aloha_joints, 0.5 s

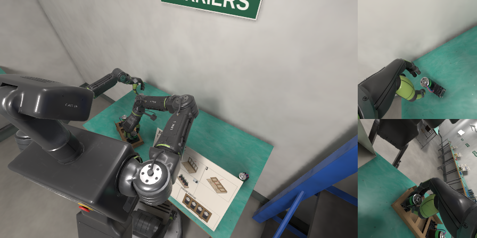R joints 87 1 -111 78 -47 61 78, 348 112 898, 5 15 -99, -93 37 1, 26, tips 15 26 124, 24 67 125, 6 66 125, -10 43 56, -22 41 51. L joints 66 32 -61 59 55 -56 16, 682 250 920, 0 0 -100, -99 15 0, 44, tips 15 -17 124, 24 -76 126, 7 -76 125, -10 -40 66, -21 -39 60. Torso joints 464. Base. Camera -79 -357 1675, 60 25 -76, 33 -94 -5
[1.145, 0.553, -1.062, 1.035, 0.960, -0.980, 0.276, 0.46, 0.015, -0.017, 0.124, 0.024, -0.076, 0.126, 0.007, -0.076, 0.125, -0.010, -0.040, 0.066, -0.021, -0.039, 0.060, 1.516, 0.024, -1.930, 1.366, -0.826, 1.060, 1.359, 0.27, 0.015, 0.026, 0.124, 0.024, 0.067, 0.125, 0.006, 0.066, 0.125, -0.010, 0.043, 0.056, -0.022, 0.041, 0.051, 0.464, 0.000, 0.000, 0.000]

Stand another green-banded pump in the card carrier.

[1.129, 0.534, -1.065, 1.004, 0.953, -0.949, 0.268, 0.46, 0.015, -0.017, 0.124, 0.024, -0.076, 0.126, 0.007, -0.076, 0.125, -0.010, -0.040, 0.066, -0.021, -0.039, 0.060, 1.477, -0.050, -1.913, 1.251, -0.857, 1.158, 1.382, 0.11, 0.019, 0.050, 0.116, 0.021, 0.052, 0.120, 0.007, 0.057, 0.121, -0.010, 0.043, 0.056, -0.021, 0.041, 0.052, 0.465, 0.000, 0.000, 0.000]
